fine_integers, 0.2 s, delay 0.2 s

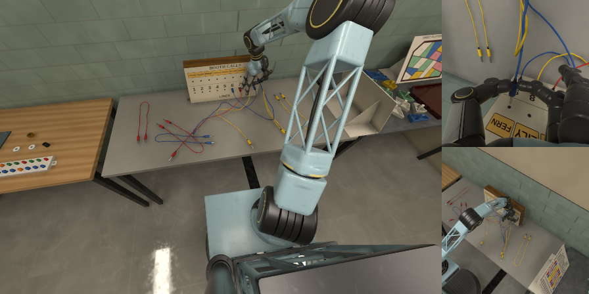R 814 -161 165, 9 -29 -95, -15 94 -31, 7, tips 0 -18 157, 30 94 176, 0 12 159, -30 103 173. Base. Camera 8 193 781, 52 -8 -85, -14 -99 0
81354,-16089,16524,-2504,30297,-4690,697,0,-1798,15690,3034,9393,17604,0,1230,15924,-3034,10326,17323,0,0,0

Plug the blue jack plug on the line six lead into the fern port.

82134,-16012,16566,-2386,30302,-4704,0,0,-693,15070,3034,9397,17599,0,-682,14792,-3034,10810,16992,12,0,-1
